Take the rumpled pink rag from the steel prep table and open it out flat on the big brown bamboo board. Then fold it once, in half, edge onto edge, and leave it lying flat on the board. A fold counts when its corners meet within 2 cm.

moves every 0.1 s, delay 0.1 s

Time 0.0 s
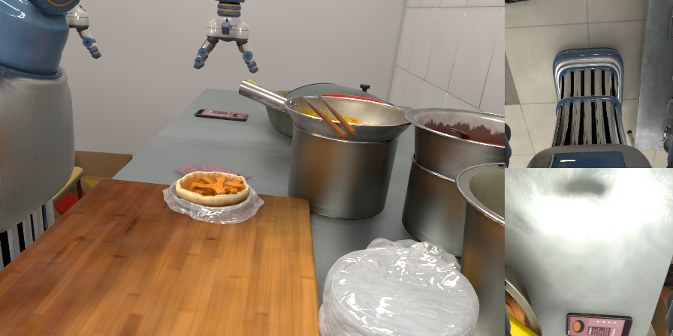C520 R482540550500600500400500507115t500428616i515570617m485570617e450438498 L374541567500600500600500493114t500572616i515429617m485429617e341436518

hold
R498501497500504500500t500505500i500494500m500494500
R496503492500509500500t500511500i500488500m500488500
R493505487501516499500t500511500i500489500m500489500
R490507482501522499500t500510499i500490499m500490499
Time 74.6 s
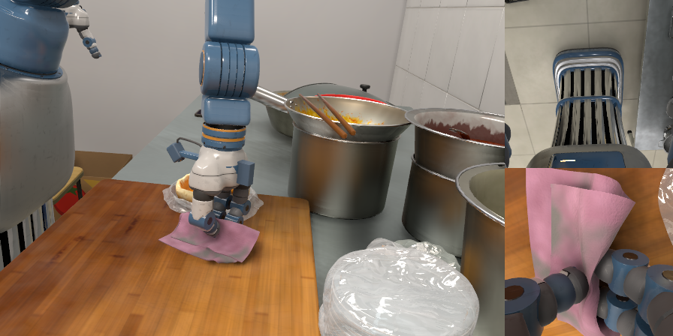C520 R490578398498600496550504586001t500488613i515512615m485512615e477460440 L374541567500600500600500493114t500572616i515429617m485429617e341436518

R498484496503500499500t500502499
R498486497502500499500
R499491499501500499500m500499500
Rt500501500
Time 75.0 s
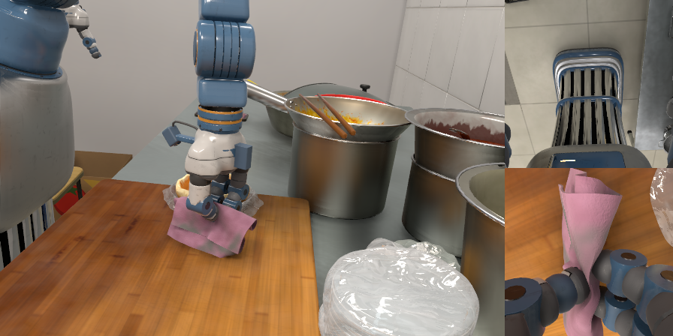C520 R490572396500600500550500586000t500490612i515511615m485511615e475455439 L374541566500600500600500493114t500572616i515429617m485429617e341436518

hold
R500500499i500499500
hold
hold
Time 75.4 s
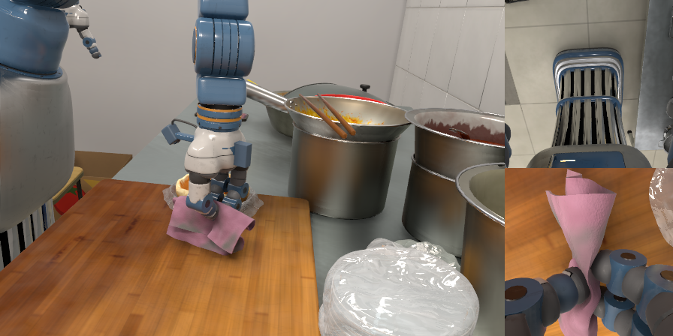C520 R490572396500600500550500586000t500490612i515511615m485511615e474454439 L374541567500600500600500493114t500572616i515429617m485429617e341436518

Rt500501499m500498499
hold
Ri500499499
Rt500501500
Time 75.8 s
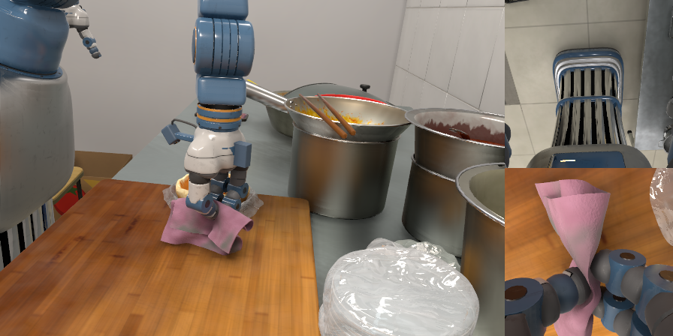C520 R490572396500600500550500586000t500490612i515511615m485510615e474454439 L374541567500600500600500493114t500572616i515429617m485429617e341436518

Ri500499500
hold
hold
hold
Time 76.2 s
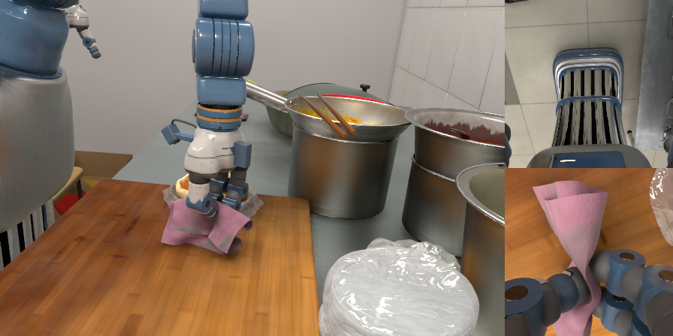C520 R490572396500600500550500586000t500490613i515510615m485510615e474454439 L374541567500600500600500493114t500572616i515429617m485429617e341436518

Ri500498499
R500497500
R500489500
R501481499t500502499
R502476497501501499500
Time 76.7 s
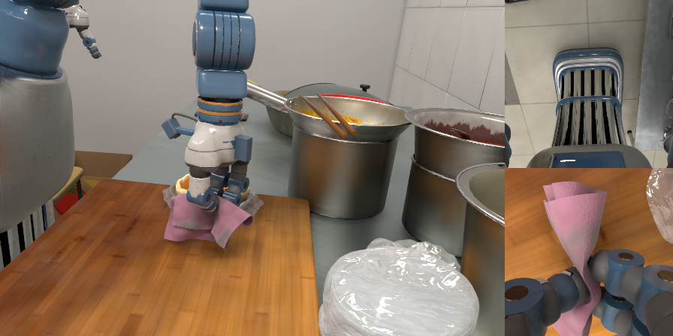C520 R490568396500600500550500586000t500490613i515510615m485510615e473453440 L374541566500600500600500493114t500572616i515429617m485429617e341436518

R503476495501505497500
R504484493503512492500
R503493493505518487500e492494489
R504498492506521485500e492497486
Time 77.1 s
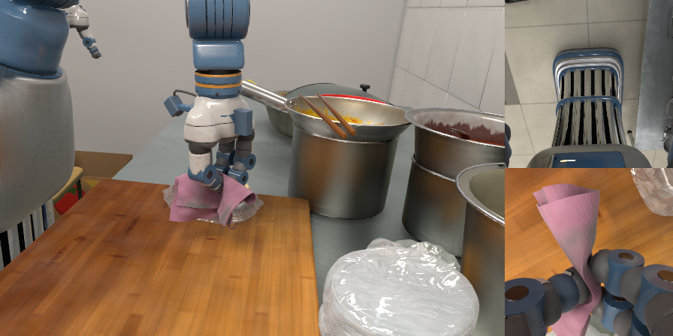C520 R491560394509600503561492579000t500491613i515510615m485510615e469447440 L374541567500600500600500493114t500572616i515429617m485429617e341436518

R505500491506522485500
R505500490506522485500
R505501490505521485500e501505491
R506502490505521485500e508510497
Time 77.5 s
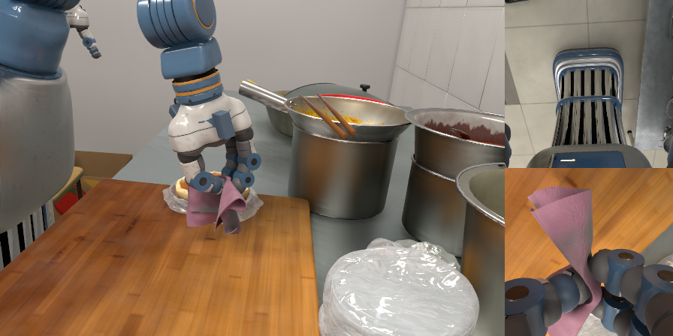C520 R493560390533594504579470553000t500491612i515510615m485510615e466446433 L374541567500600500600500493114t500572616i515429617m485429617e341436518

R507502490506522485500e510513499
R506501489506522485500e510515499
R506501490505522485500e511516501
R506501490505522485500e512517502
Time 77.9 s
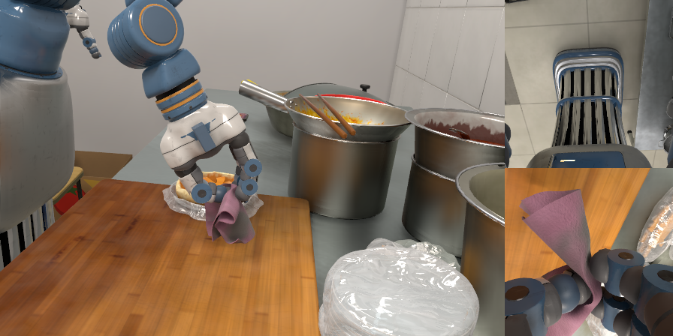C520 R496561385554584497582448522000t500491612i516510615m485510615e470452432 L374541566500600500600500493114t500572616i515429617m485429617e341436518

R506501489505521485500e510516499
R507501489505521485500
R505502490505521486500
R504501493504517488500e506512500
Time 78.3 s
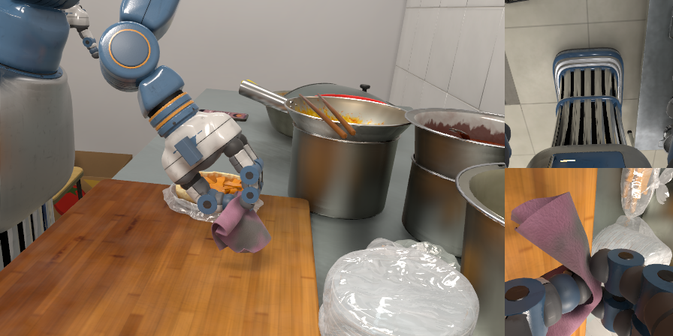C520 R499561381569571483570430491000t500491612i516510615m485510615e474458432 L374541566500600500600500493114t500572616i515429617m485429617e341436518

R503501495503511492500e508512505
R502500498501506496500
hold
hold
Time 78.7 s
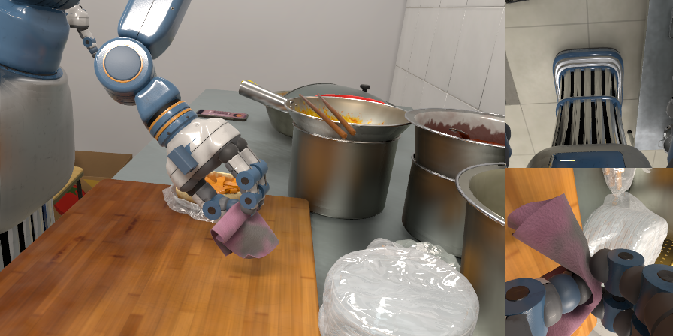C520 R500562379572564475561423479000t500491612i516510615m485510615e476463433 L374541567500600500600500493114t500572616i515429617m485429617e341436518

hold
hold
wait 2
R500500500502500505500
R501500500504500511500t500499500i499500500m500499500
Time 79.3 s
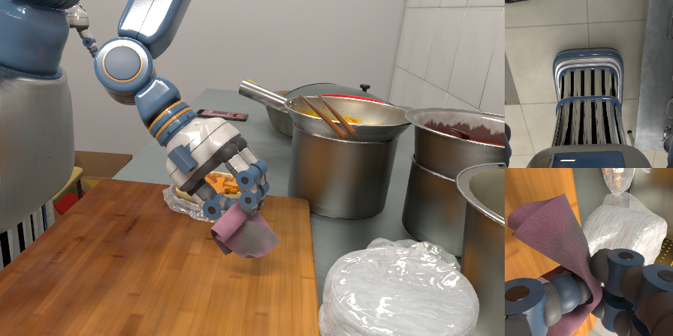C520 R500562379572564475561423479000t500491612i516510615m485510615e476463433 L374541567500600500600500493114t500572616i515429617m485429617e341436518

R501500500505500513500t500498501i500501501m500501501
R500499499504500512500i500502501
R499499499502500508500t500498501
Rt500498501m500502501
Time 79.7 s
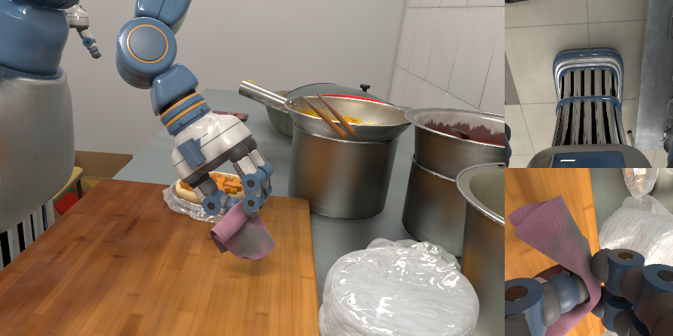C520 R500562379560577479573436475000t500490613i516510615m485511615e475457435 L374541567500600500600500493114t500572616i515429617m485429617e341436518

R500500500t500498501i500502501
hold
Rt500499501
hold
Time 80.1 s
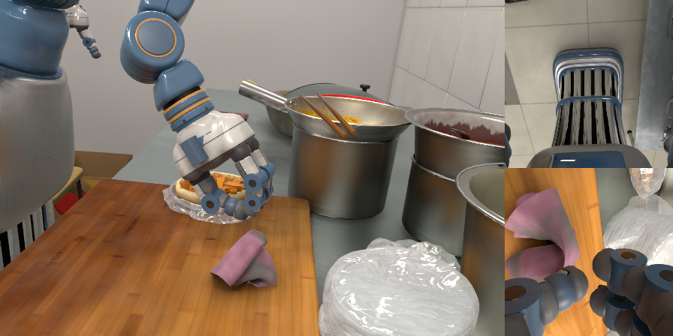C520 R500562379558579480575439475002t500488614i516512616m485512616e474457436 L374541567500600500600500493114t500572616i515429617m485429617e341436518

hold
Rt500502502i500498504m500498504
Ri500496504m500496504
Rt500503501i500494502m500494502
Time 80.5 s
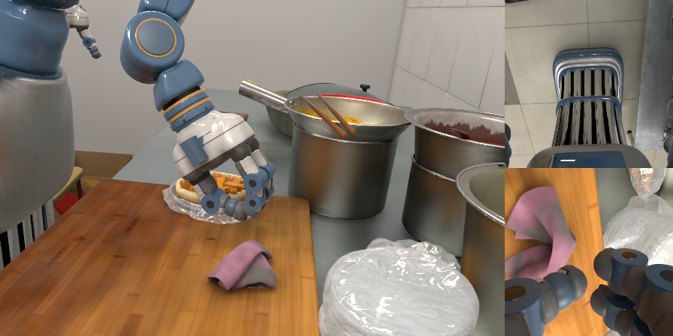C520 R500562379558579480575438475003t500487615i516513618m485513617e474457436 L374541567500600500600500493114t500572616i515429617m485429617e341436518

R500500500501500500500t500499500i500495499m500496499
R500498501504499504500t500491500i500507497m500507497
R499496502507499509500t500484501i500514497m500514497
R499493503509498513500t500483500i500519497m500520498
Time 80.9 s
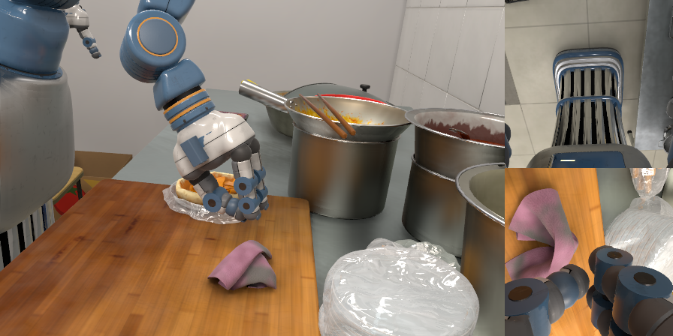C520 R500561379556581482576441473000t500487616i516509620m485509620e474456435 L374541567500600500600500493114t500572616i515429617m485429617e341436518

R499492504511498516500t500480500i500525499m500526500
R499491504512498517500t500481499m500520500
R499492504512498517500i500517500m500517499
R498492504513498517500
